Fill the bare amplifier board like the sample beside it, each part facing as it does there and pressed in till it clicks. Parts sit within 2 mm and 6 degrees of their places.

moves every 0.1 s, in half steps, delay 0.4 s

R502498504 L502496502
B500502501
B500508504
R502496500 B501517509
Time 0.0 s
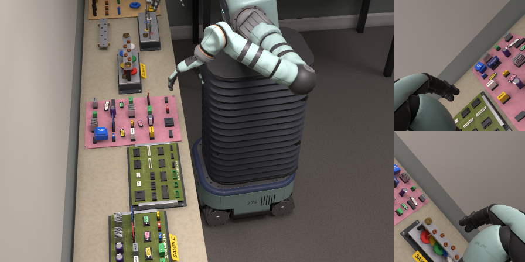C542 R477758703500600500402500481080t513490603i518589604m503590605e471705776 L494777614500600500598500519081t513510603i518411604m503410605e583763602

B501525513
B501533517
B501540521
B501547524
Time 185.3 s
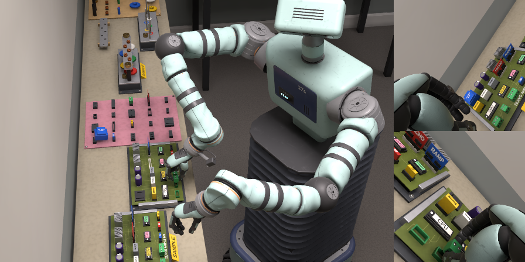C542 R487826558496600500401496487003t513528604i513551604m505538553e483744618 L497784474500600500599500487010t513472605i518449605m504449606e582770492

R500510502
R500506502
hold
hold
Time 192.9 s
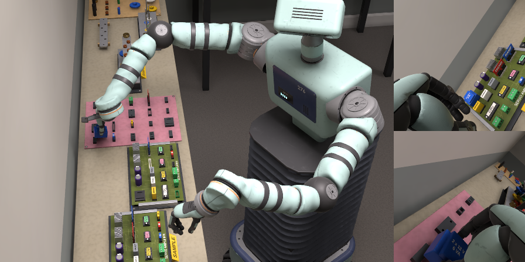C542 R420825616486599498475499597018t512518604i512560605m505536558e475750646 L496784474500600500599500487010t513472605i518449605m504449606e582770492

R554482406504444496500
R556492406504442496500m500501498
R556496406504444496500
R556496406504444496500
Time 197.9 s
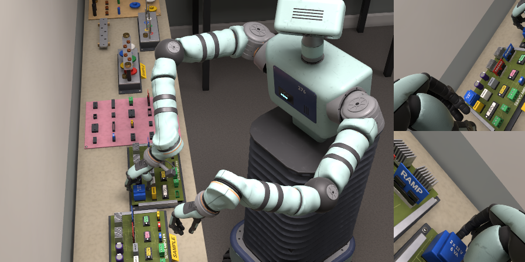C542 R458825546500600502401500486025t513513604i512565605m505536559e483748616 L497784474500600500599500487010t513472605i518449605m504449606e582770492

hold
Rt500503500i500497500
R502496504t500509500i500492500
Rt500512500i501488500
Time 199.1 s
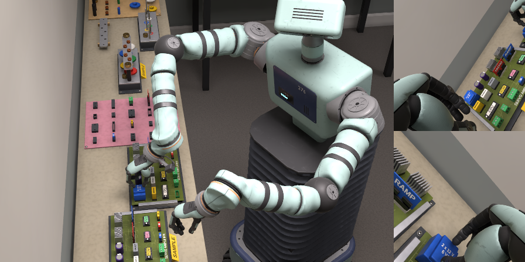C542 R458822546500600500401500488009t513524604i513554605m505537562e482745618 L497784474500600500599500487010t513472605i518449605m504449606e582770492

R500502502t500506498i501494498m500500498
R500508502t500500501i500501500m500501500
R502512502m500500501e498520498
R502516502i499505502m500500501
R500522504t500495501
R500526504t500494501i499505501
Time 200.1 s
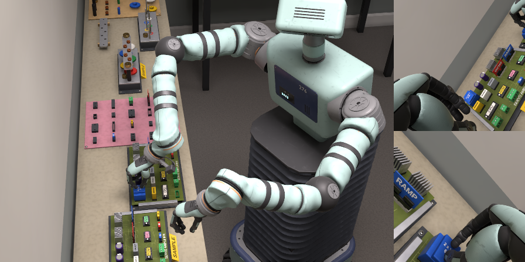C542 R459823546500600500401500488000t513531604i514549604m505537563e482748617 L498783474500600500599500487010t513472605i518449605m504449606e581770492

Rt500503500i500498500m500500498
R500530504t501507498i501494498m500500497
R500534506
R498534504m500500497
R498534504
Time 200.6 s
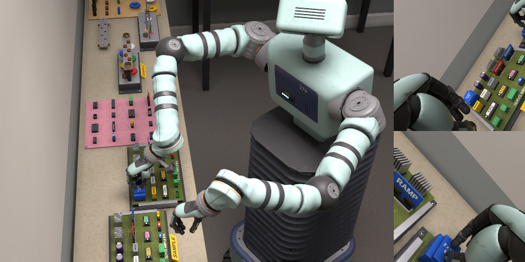C542 R459823546499600499401499488000t513530603i513549604m505537563e482748617 L497784474500600500599500487010t513472605i518449605m504449606e581770492

hold
R496532504502500500500m500500497
hold
hold
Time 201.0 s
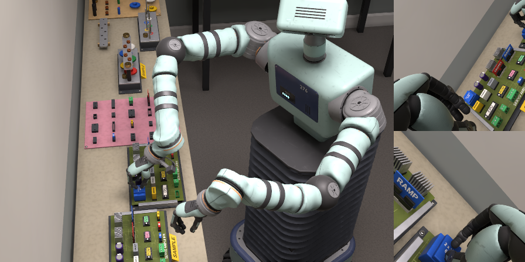C542 R459823546499600499401499488000t512531603i514549604m505537560e482748617 L498783474500600500599500487010t513472605i518449605m504449606e581770492

R494512504m500500498
R495492508t502501501i500500501m500500501
R490484529t501493502i499508502m500500504
R492482555t500488502i499513502
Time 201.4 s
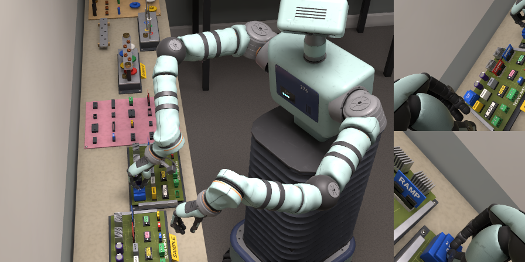C542 R459823546500600499401500487000t512533602i514546603m505537556e482749617 L498784474500600500599500487010t513472605i518449605m504449606e581770492

R494482583t500488502i499511502m500500502
R491488599m500500502
R487496605
R483500603t500499500m500500502
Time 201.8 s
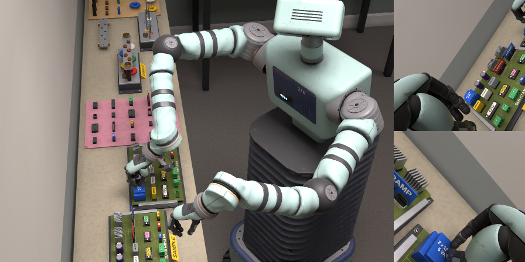C542 R457823548500600500401500487000t513532603i514547604m505537557e481746620 L496785473500600500599500487010t513472605i518449605m504449606e581770492

R481500604m500500502
R483498603
R485496603
R485498605
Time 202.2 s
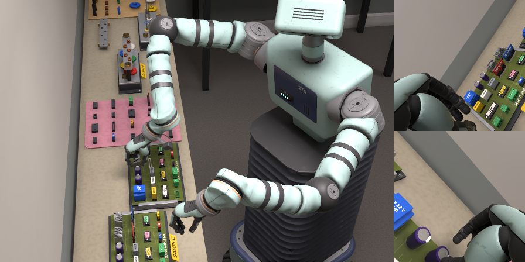C542 R455820570499600499401499487013t513521605i513557606m505537560e477741637 L497783474500600500599500487010t513472605i518449605m504449606e582770492

R487498605
R485498603
R485500601
R485500601
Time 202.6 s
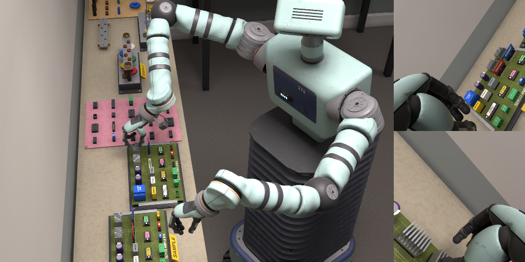C542 R451820593500600499401500487013t513521604i513558606m505537562e477739659 L497784474500600500599500487010t513472605i518449605m504449606e582770492

R485498601
R485500603
R485502603
R485502601
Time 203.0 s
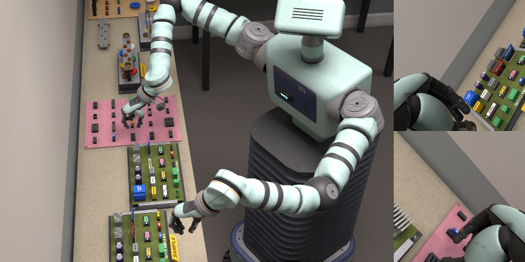C542 R448821616500600500401500487013t513521604i513558606m505537562e484739681 L497784474500600500599500487010t513472605i518449605m504449606e582770492

R487504599
R487506595
R488508583
R493512569
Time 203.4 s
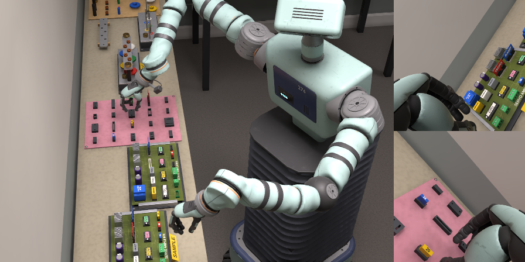C542 R444821639500600500401500487013t513521604i513558606m505537562e495740699 L497784474500600500599500487010t513472605i518449605m504449606e582770492

R495514548
R496516530
R499508514
R502500504
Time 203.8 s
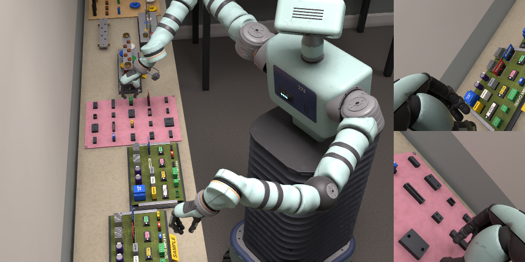C542 R441824658500600500401500487013t513521604i513558606m505537562e506741709 L497784474500600500599500487010t513472605i518449605m504449606e581770492

hold
hold
hold
hold
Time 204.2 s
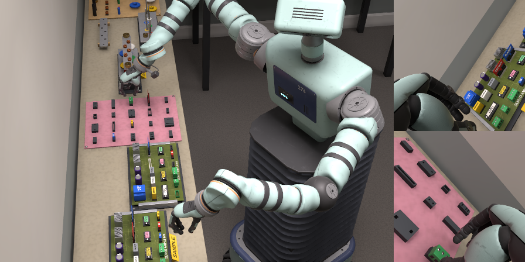C542 R440827664500600500401500487013t513521604i513558606m505537562e508741710 L497784474500600500599500487010t513472605i518449605m504449606e581770492

R502496498
R504496496
R504496498
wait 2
R502508500
R504518500
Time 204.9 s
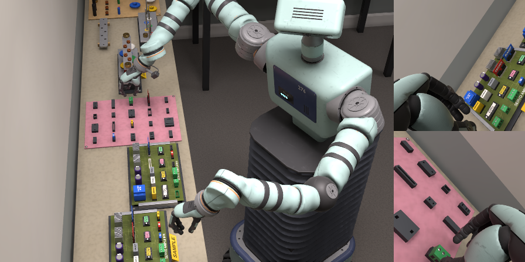C542 R441827664500600500401500488013t513521604i513558606m505537562e508741710 L497784474500600500599500487010t513472605i518449605m504449606e581770492

R504522500
R502520500t500503500i500497500
R502514500t500504499i500495499
R504506500t500502500i500498500
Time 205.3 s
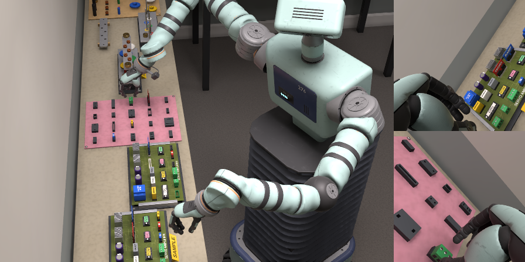C542 R441828664500600500401500488013t513521604i513558606m505537562e508741710 L497784474500600500599500487010t513472605i518449605m504449606e581770492

Rt500504499i500496499
Rt500508498i501491498m500500498
R502496500t500499500i500501500m500500501
Ri500502501m500500501
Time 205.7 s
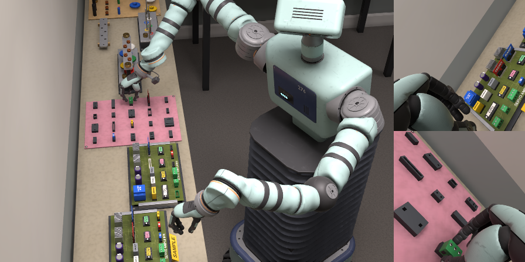C542 R441833664500600500401500488010t513523604i513555605m505537562e505741708 L497784474500600500599500487010t513472605i518449605m504449606e581770492

Rt500503499i500497499m500500501
Rt500510498i501489497m500500497
Rt501514496i502486495
hold
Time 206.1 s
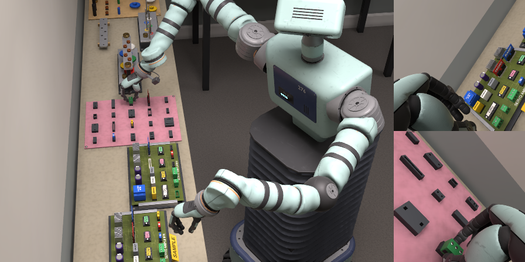C542 R441833664500600500401500488006t513526604i513552605m506537562e505741708 L497784474500600500599500487010t513472605i518449605m504449606e581770492

Rt501512496m500500497
R502488500
R502474500m500500497
R509460485m500500497
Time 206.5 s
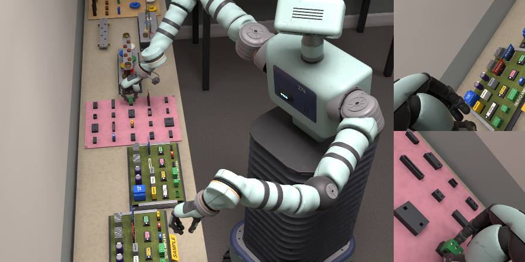C542 R441833664500600500401500488003t513527604i513550604m506537560e505741708 L497784474500600500599500487010t513472605i518449605m504449606e581770492

R521446460
R530446436
R538458413m500500498
R541470403500500502500
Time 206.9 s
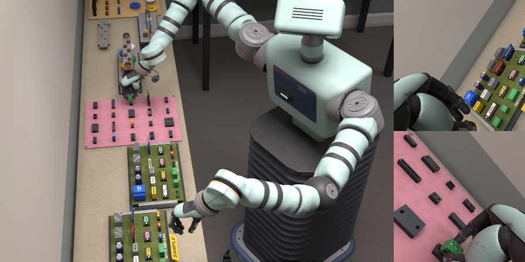C542 R441830664500600500401500488003t513528603i513550604m506537557e506741709 L497784474500600500599500487010t513472605i518449605m504449606e581770492

R543478401
R543484401
R543486399
R545490399e436494420
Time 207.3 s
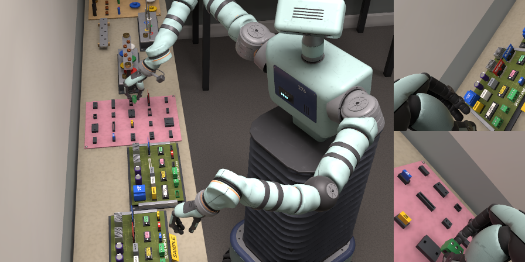C542 R447820648500600500401500488003t513528603i513550604m506537554e506740708 L497784474500600500599500487010t513472605i518449605m504449606e581770492

R545492399498500502500
R543492399
R545496401
R545498401
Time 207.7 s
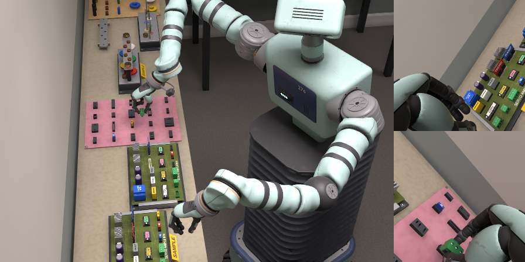C542 R456817625499600500401499488003t513528603i513550604m506537553e494740697 L497784474500600500599500487010t513472605i518449605m504449606e581770492

R545498399
R543498401
R543500401498498502500
R543502401
